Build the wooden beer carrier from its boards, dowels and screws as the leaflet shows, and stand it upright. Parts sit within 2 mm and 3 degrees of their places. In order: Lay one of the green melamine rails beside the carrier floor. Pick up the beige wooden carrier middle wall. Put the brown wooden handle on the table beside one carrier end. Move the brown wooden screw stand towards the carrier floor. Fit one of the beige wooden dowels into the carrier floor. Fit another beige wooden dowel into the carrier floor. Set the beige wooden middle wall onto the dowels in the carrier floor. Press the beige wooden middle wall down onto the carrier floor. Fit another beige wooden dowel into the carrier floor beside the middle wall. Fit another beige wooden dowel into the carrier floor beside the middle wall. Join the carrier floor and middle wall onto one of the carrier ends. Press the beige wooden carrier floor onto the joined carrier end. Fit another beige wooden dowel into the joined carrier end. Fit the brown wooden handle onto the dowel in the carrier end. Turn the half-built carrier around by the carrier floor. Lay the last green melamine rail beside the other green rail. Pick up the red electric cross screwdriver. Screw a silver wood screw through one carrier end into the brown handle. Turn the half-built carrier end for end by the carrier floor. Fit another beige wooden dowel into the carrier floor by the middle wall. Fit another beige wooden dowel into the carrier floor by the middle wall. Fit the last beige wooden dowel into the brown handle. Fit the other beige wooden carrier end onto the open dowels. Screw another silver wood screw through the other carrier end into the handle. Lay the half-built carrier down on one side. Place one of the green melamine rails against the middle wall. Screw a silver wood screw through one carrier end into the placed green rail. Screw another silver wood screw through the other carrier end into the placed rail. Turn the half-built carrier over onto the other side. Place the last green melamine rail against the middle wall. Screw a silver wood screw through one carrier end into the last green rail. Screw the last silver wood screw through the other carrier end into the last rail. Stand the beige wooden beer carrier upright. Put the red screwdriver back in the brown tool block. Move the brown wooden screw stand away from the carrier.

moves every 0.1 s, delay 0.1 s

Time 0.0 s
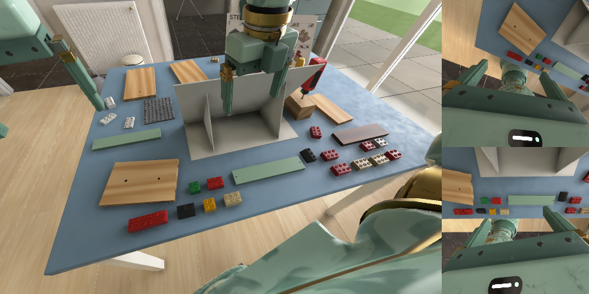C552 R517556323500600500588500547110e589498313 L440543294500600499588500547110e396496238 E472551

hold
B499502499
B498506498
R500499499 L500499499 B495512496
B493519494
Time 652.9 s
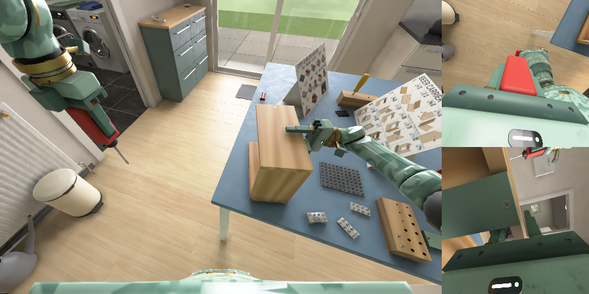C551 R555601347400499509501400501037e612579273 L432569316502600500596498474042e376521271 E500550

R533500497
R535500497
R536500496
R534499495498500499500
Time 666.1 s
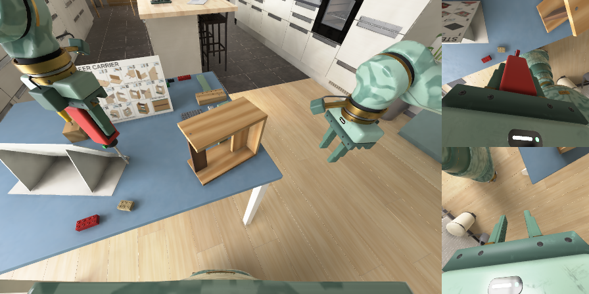C551 R571589317500600500494500600037e627542271 L432569316502600500596498474042e376521271 E500550

R499500500500499500500
R497501500500497501500
R493503500501494504500
R488505499501490506500
R483507499502486508500e500502500
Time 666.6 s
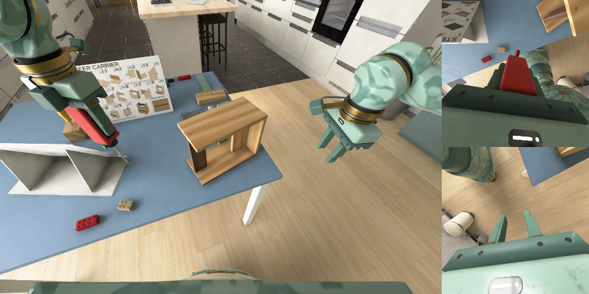C551 R569590317496600500487499599037e627543271 L432569316502600500596498474042e376521271 E500550

R477508499503482510500e500501500
R472508498504480513500e500504499
R466507497505478516500e500506499
R461506495506476519500e500507499
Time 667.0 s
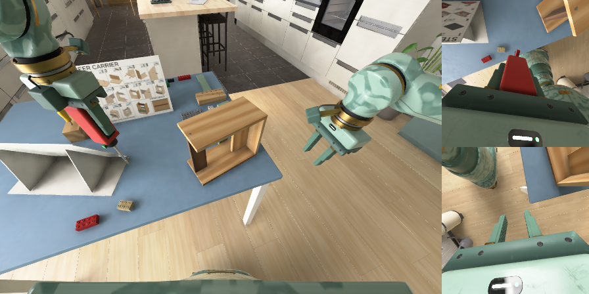C551 R559593316481598502462491592037e627545271 L432568316502600500596498474042e376521271 E500550

R456503494508476522500e501506498
R453499493510477524500e502507497
R451494492512479527500e501509497
R450488491513481529500e502509496
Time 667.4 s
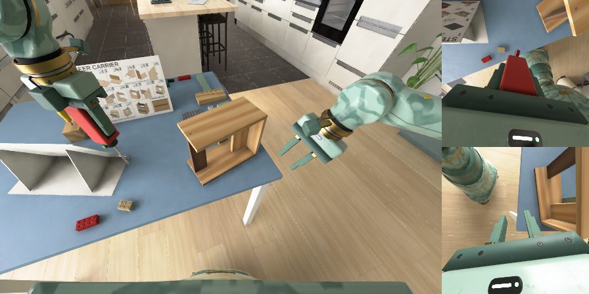C551 R543594314455589502442469576037e627547271 L432568316502600500596498474042e376521271 E500550

R452483493515485530500e501510496
R455477496517489530500e501511496
R460473500518494530500e501511496
R467470504518500530500e501510495
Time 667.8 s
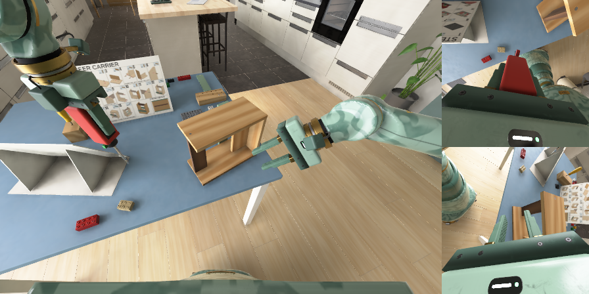C551 R520586312419559505451428549037e626552271 L432568316502600500596498474042e376521271 E500550

R475470509518505528500e501510495
R484471515517510524500e501511495
R492474519516514521500e500511496
R499479522515517517500e500510496
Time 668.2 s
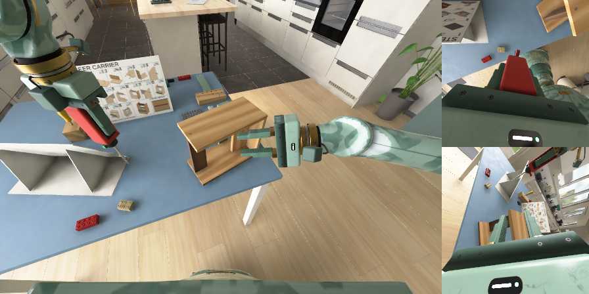C551 R511576316406526520481407532037e626555270 L432568316502600500596498474042e376521271 E500550

R507485524514520513500e499510496
R512490524512522509500e500510496
R517498523510522505500e500509496
R520502522508522501500e500508496
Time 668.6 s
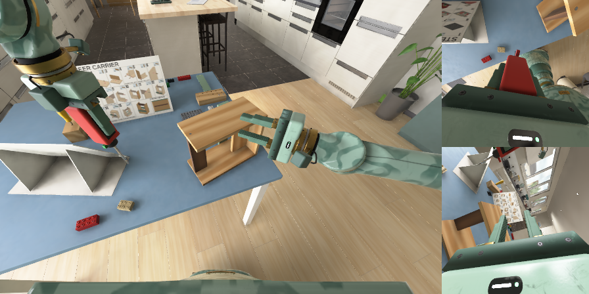C551 R513569326412502548506401514037e626558268 L432568316502600500596498474042e376521271 E500550

R521505519506521499500
R521508515504519497500
R520510512503517496500
R518509509502514495500
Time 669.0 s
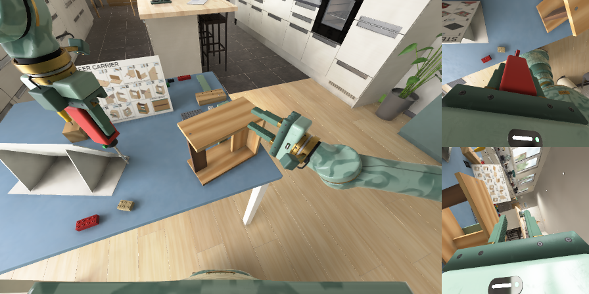C551 R522571334430497571507400503037e626561267 L432569316502600500596498474042e376521271 E500550

R514508507501511495500
R511506504500508496500
R507504502500505498500
hold
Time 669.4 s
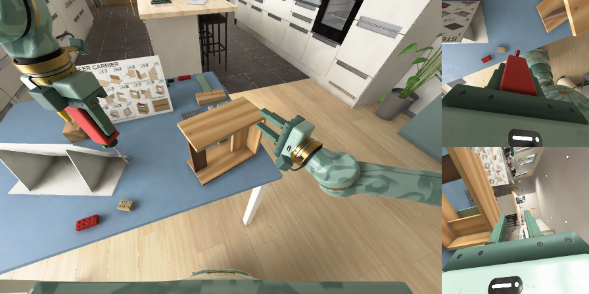C551 R528575337442500582501400501037e626562266 L432568316502600500596498474042e376521271 E500550

R501500500
hold
hold
R499512501500501500508
R498526502
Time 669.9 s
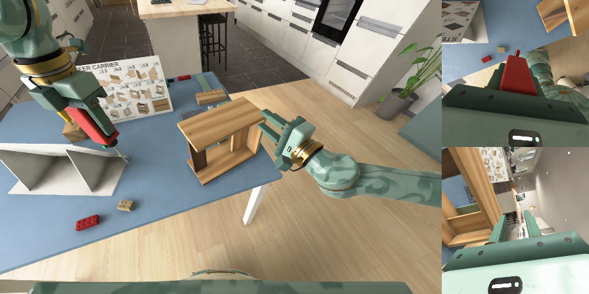C551 R529577338444501583500400501045e626563266 L432568316502600500596498474042e376521271 E500550

R497538503
R497544505
R493544510
R489537515
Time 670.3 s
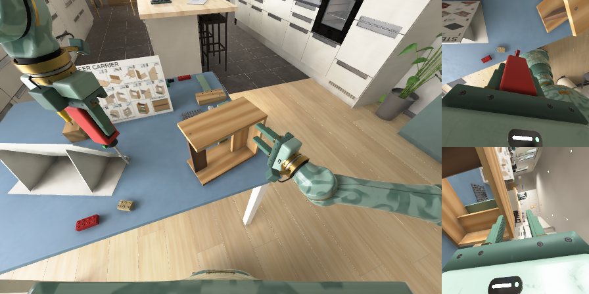C551 R527595341445500583500400500045e621573267 L432568316502600500596498474042e376521271 E500550

R487523519500500499500
R488509519
R492501512
hold
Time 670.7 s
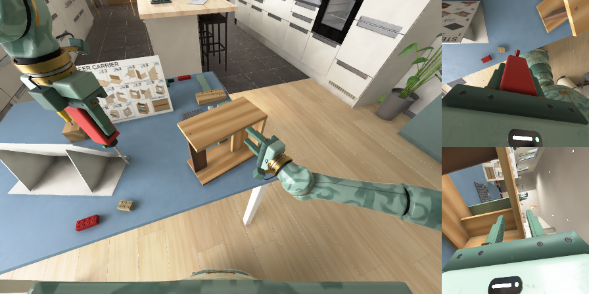C551 R522601348445500583500400500045e615578270 L432568316502600500596498474042e376521270 E500550

hold
hold
R497499507501501500500
R493498515
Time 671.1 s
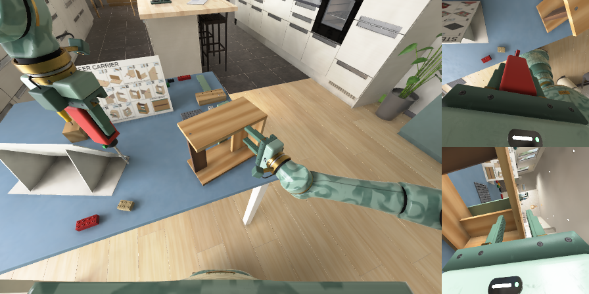C551 R522601348445501583500400500045e614578271 L432568316502600500596498474042e376521271 E500550

R491498517e488500513
R491499515e489500512
R491499514e489501511
R491500514e489501510
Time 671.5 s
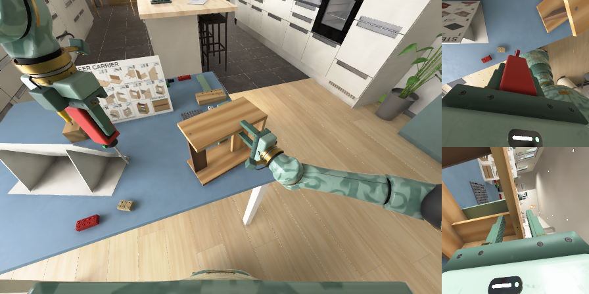C551 R518600355445500584500400499045e610579276 L432569316502600500596498474042e376521271 E500550

R490500514e488501510
R491499514e488501510
R491499513e489501509
R492499512e489500509
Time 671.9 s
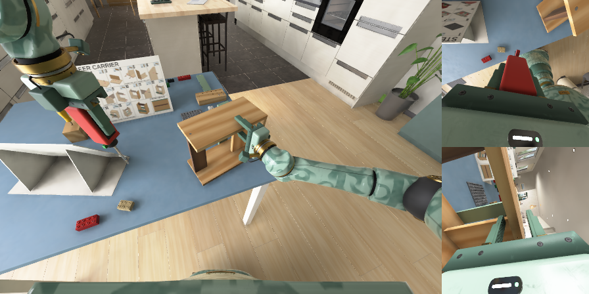C551 R514600362445500584500400499045e605579280 L432569316502600500596498474042e376521271 E500550

R495500507
R498499502
hold
hold
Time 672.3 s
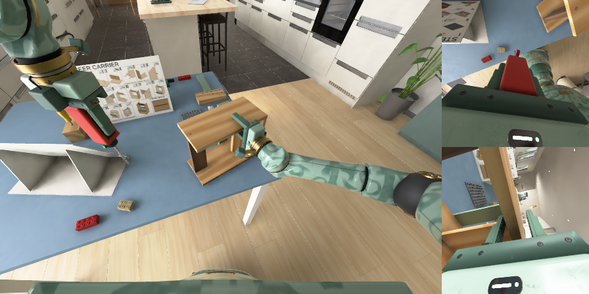C551 R512600364445500584500400500045e602579283 L432569316502600500596498474042e376521271 E500550

R501500499500500500460
R501500500500500500460
R500500500500500500467
hold
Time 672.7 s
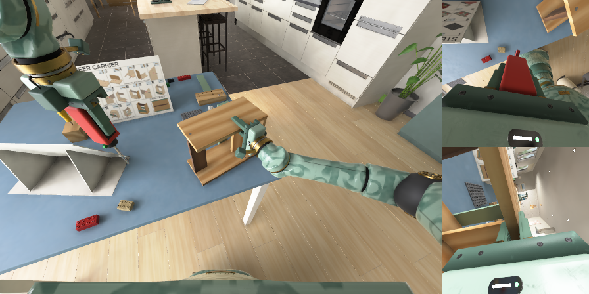C551 R512600364445500584500400500015e602580283 L432569316502600500596498474042e376521271 E500550

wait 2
R500486500
R500471500
R501451503499500502500
R499437505500500506500e508469512
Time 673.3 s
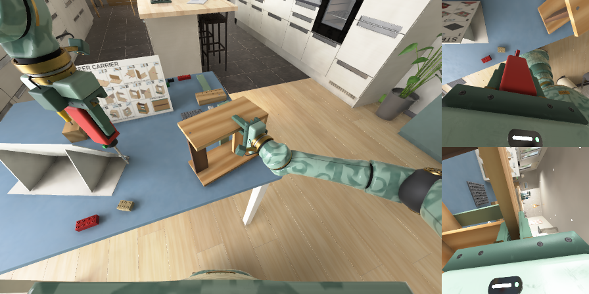C551 R513596364446506584497400505015e605572284 L432569316502600500596498474042e376521270 E500550

R499432508497501507500e507461514
R500437510494501507500e505459513
R501450514491501509500e501466510
R502470515488502510500e498474508
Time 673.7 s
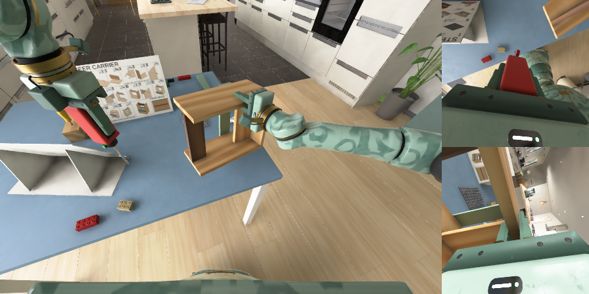C551 R513573368446514583503402519015e607554290 L432568316502600500596498474042e376521270 E500550

R502485515487503510500e494480508
R503497513486504509500
R504503512484504508500
R504503511484505507500
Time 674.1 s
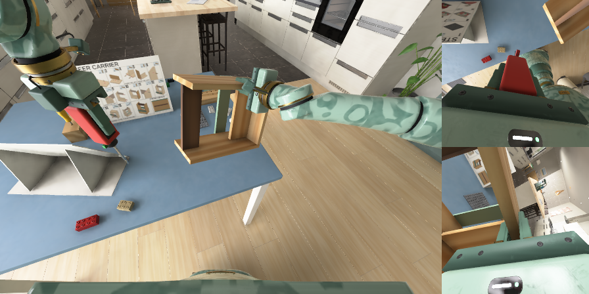C551 R514571374448528581515410541015e605544293 L432569316502600500596498474042e376521270 E500550

R504504509485506508500
R504506507485506509500
R504508506484507509500
R505507505484508507500
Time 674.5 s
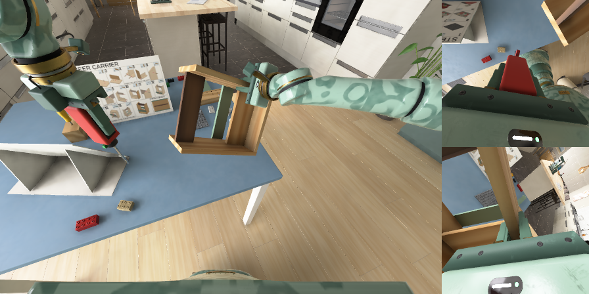C551 R516574378451541577525422558015e602540295 L432569316502600500596498474042e376521270 E500550

R505508503484508507500
R505508502484508507500
R505507501484509507500e490488505
R504508499484510507500e488489506
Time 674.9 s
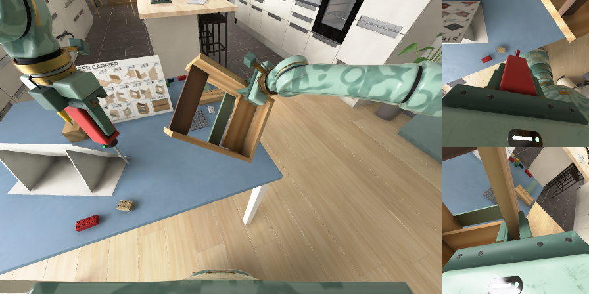C551 R518579380456556570537441571015e598535298 L432569316502600500596498474042e376521270 E500550

R504508497484510507500
R505507495484510507500
R505507493484511506500
R504506493484512506500
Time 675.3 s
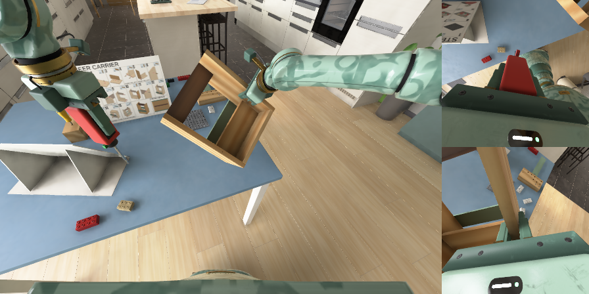C551 R520585380463570561551460576015e594531300 L432569316502600500596498474042e376521270 E500550

R503506491484512505500
R502504489484512505500
R503504488485512505500
R502503487485512505500
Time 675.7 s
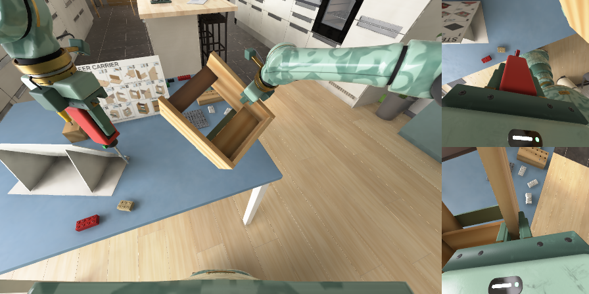C551 R522589378471581551566478572015e590529301 L432569316502600500596498474042e376521270 E500550

R503502487485513505500
R501500486486514504500
R500499485486514503500
R499498483486514503500
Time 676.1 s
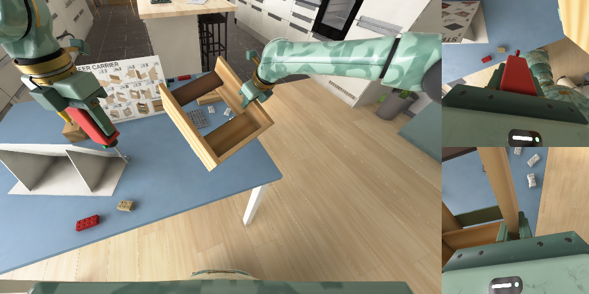C551 R523592373480590538580493560015e585527302 L432569316502600500596498474042e376521270 E500550

R499496483487514503500e492491501
R499495484488514503500
R497495483488514502500
R497498483488514502500
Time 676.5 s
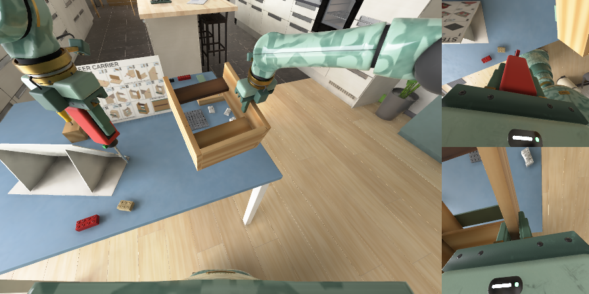C551 R523592367489596524591500541015e579523303 L432569316502600500596498474042e376521270 E500550

R496508483489514501500
R495520484490514500500
R495535486491512500500
R495546488493509502500
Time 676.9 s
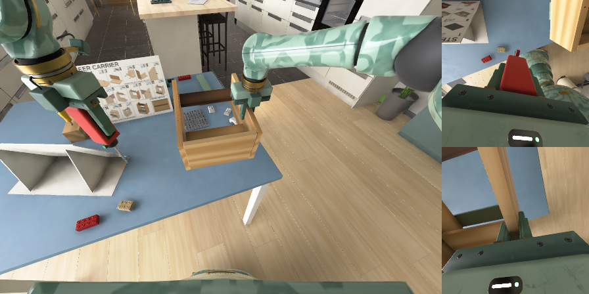C551 R521599360500600508599499516015e569526306 L432569316502600500596498474042e376521270 E500550

R496550491495507502500e490530505
R497548493496505503500e490531504
R497539495498502504500e494531503
R498529497e500525501
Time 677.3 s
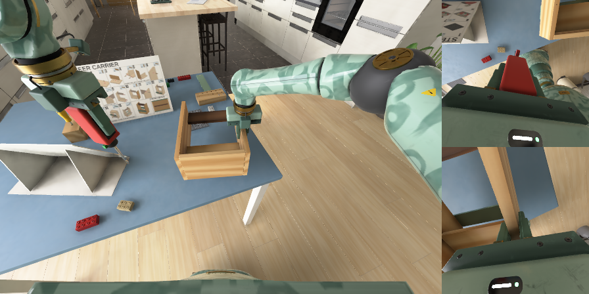C551 R520619357504600502600496505015e564536307 L432569316502600500596498474042e376521270 E500550

R499513499e503513501
Re506505501
hold
hold
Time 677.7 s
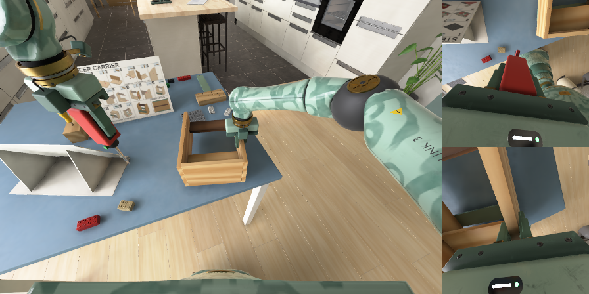C551 R520629357504600501600496505015e562543307 L432570317502600500596498474042e376522270 E500550

hold
R499499501498500506500
R499503503495500507500
R500507504495500507500
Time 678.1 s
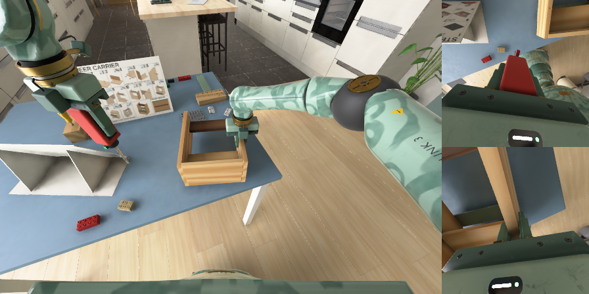C551 R520629357503600500600497506015e561544307 L432570317502600500596498474042e376522271 E500550

R500509503497501506500
R499508501
R499505499
R499502499
